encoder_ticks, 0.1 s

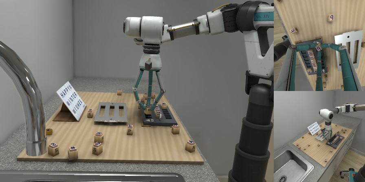R joints 68 40 -69 99 -106 98 -60, 496 -124 82, 0 0 -100, 41 -91 0, 21, tips 0 -19 199, 11 7 198, -16 9 199. Torso joints 461. Base. Camera 935 611 360, -45 -86 -25, -89 46 5
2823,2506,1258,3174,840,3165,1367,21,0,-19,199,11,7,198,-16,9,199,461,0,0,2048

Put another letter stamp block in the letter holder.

2792,2551,1291,3215,837,3176,1696,5,0,-8,196,6,3,196,-5,-2,195,461,0,0,2048
